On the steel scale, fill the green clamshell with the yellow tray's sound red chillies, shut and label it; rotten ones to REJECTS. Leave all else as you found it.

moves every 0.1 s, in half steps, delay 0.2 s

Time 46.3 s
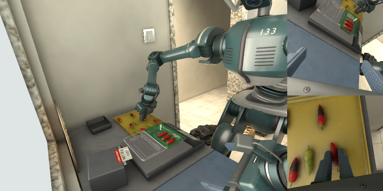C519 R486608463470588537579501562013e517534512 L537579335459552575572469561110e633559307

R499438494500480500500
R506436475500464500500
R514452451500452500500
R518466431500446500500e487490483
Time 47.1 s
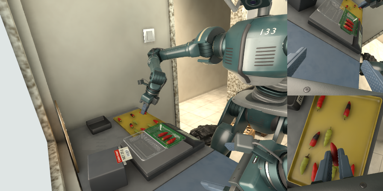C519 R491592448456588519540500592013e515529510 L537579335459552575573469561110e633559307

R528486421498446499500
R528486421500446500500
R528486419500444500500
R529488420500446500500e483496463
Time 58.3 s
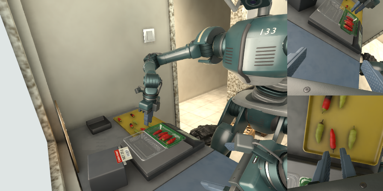C519 R494597429481597513556500583020e510535496 L537579335459552575572469561110e633559307

R488514506500502500506
R477528515500504500500
R474540518500504500500
R478540513
R484538508
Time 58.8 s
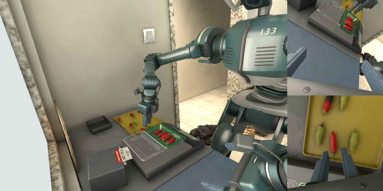C519 R491602431481597513558500582026e510536497 L537579335459552575572469561110e633559307

R491530506
R498518503
hold
hold
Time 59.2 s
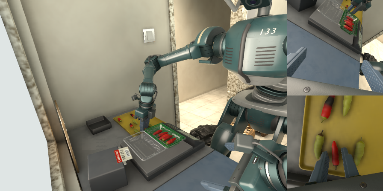C519 R488608432481597513558500581026e511538498 L537579335459552575572469561110e633559307

hold
R500500500500502500485
hold
hold
hold
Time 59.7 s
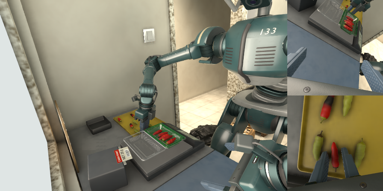C519 R488608432481597513559500581014e511538498 L537579335459552575572469561110e633559307

R500482500500494500500
R500452497500482500497
R503436490499468502500e497468510
R515442476500452500500
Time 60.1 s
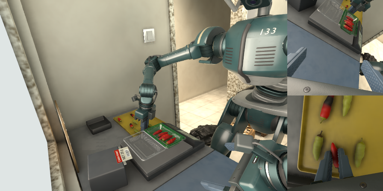C519 R488604432481597512554500584013e511537499 L537579335459552575572469561110e633559307

R523456462500444500500
R528466451500442500500
R533474445500440500500
R536478445500440500500
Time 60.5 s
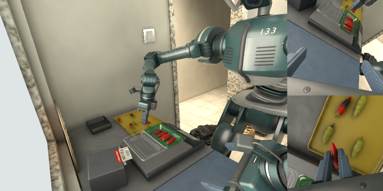C519 R491594427477597505524501597013e510532498 L537579335459552575573469561110e633559307

R536480445500442500500
R536482445500442500500
R536486445500442500500e489490464
R534494448500444500500
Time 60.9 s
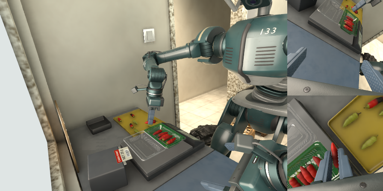C519 R500589413477597494476500597013e508532491 L537579335459552575572469561110e633559307

R527498460498456499500
R514500481498478499500
hold
hold
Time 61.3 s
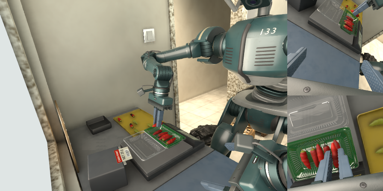C519 R505588405480597488448500586013e506531486 L537579335459552575573469561110e633559307

R498516499
R497530498
R497534498
R500526497
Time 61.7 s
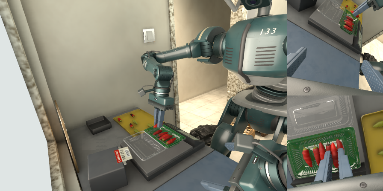C519 R505591405480597487448500585013e506532486 L537579335459552575573469561110e633559307

R501514498
hold
hold
R499500502502500501507
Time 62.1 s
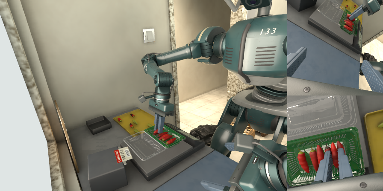C519 R505595404480597487448500585013e507534486 L537579335459552575572469561110e633559307

hold
hold
hold
R499494502500502500500
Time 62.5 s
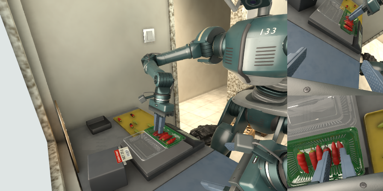C519 R505595405480597488448500585020e506534485 L537579335459552575572469561110e633559307

R494468505499510502500
R485444517498522506500
R465456541494538511500
R445486564494550515500
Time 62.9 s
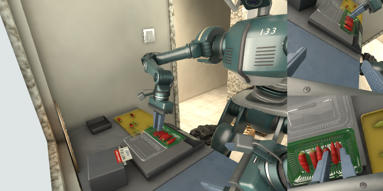C519 R503589406477597489455499589020e506532487 L537579335459552575572469561110e633559307

R436506577494554515500
R435512579495556516500e517494555
R437512578495556516500
R439512576495554516500
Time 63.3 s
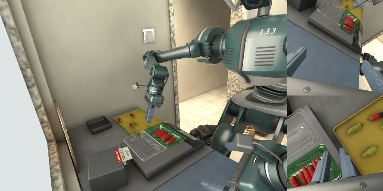C519 R491588421463593496492501600020e510531498 L537579335459552575572469561110e633559307

R437512578495554516500
R436512580495554516500
R439512579494556515500
R439512582494556515500
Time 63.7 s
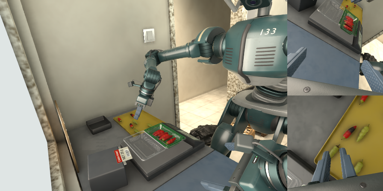C519 R478590438454588509531506595020e513531506 L537579335459552575573469561110e633560307

R439512579495554516500
R441516576495554516500e508500513
R452522564495548516500e504502505
R465524551496540512500
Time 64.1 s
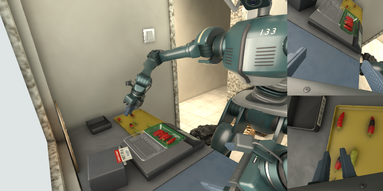C519 R465593455451583525565516575020e516532511 L537579335459552575573469561110e633559307

R481518529498524506500
hold
hold
R501500498
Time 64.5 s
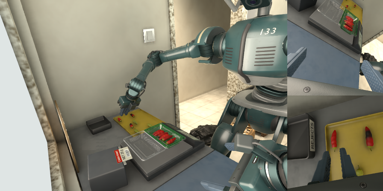C519 R460597462452581533577521561020e516533510 L537579335459552575572469561110e633559307

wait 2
R487510515500502500506
R473522527500504500500
R466530532
R470532527500502500500
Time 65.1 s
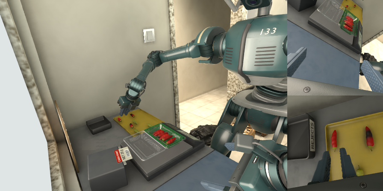C519 R459598463452581533577521560025e516533511 L537579335459552575573469561110e633559307

R475532521
R482528514
R490516507
hold
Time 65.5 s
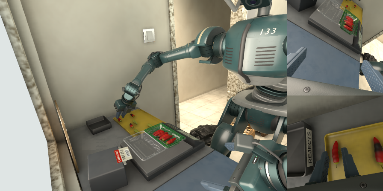C519 R453605469453581534578521559026e516535510 L537579335459552575572469561110e633559307

R500500500
hold
R500500500500500500485
hold
hold
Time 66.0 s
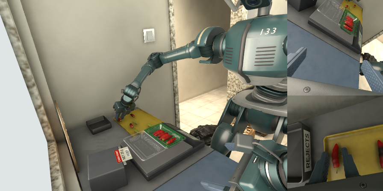C519 R452606469452581534578521559025e516535510 L537579335459552575572469561110e633559307

hold
R500494500
R501462498502492501497
R506430489503482500500
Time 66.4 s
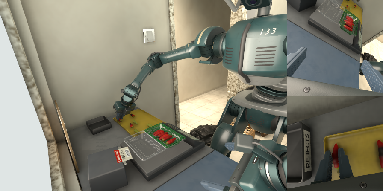C519 R452606469452581534578521559013e516535510 L537579335459552575572469561110e633559307

R530430460506468499500
R557452426507456498500
R574472406508450499500e493490492
R577482403508450499500
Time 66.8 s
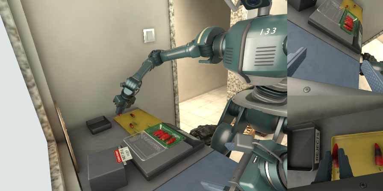C519 R456594463447580527567519572013e518531514 L537579335459552575573469561110e633559307

R580488402507448498500
R581490401507448498500
R581490401508448499500
R581490401508450499500e475508449
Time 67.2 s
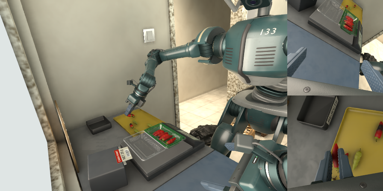C519 R472590443441580511535514593013e515532509 L537579335459552575573469561110e633559307

R581490401507448498500e474502444
R581488401507448498500
R582488402508448499500
R581488403508450499500
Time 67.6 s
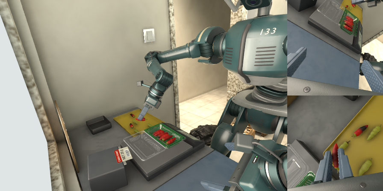C519 R489588422441580493499508600013e510533497 L537579335459552575572469561110e633560307

R578490408507454498500e481500421
R569492417507456498500
R557500433506462499500
R544508450504472498500
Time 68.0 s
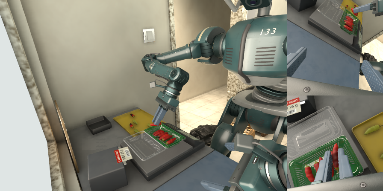C519 R508585400448582476460501592013e506534481 L537579335459552575573469561110e633559307

R525508473501484498500
R507502490
hold
hold
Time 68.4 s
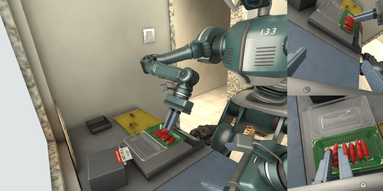C519 R514586393452583471448500586013e505535475 L537579335459552575573469561110e633559307

R500500500
R498502499
R495516496
R491530496500498500500
R492534497
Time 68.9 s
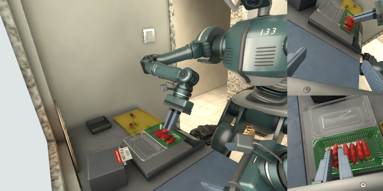C519 R513588392452583471448500586013e505535475 L537579335459552575572469561110e633559307

R497530500
R500518500
hold
hold
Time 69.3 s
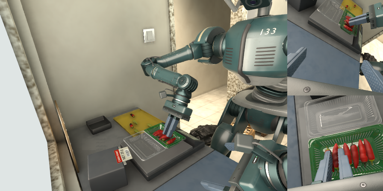C519 R512593392452583471448500585013e506538475 L537579335459552575572469561110e633559307

hold
R500500500500500500507
hold
hold
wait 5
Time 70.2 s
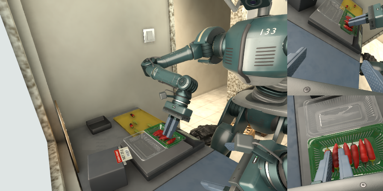C519 R512593392452583471448500585020e506538475 L537579335459552575572469561110e633559307

R499482502501500496500
R496450502501498488500e493462512
R474446508499496477500
R438470516500494463500
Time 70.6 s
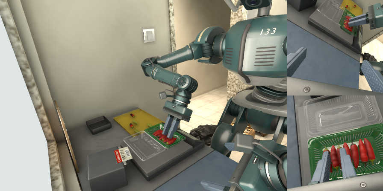C519 R512591392454584471448501585020e505535477 L537579335459552575572469561110e633559307

R409496522501494451500
R401504524500494450500
R406508523498494452500
R415510521499494454500
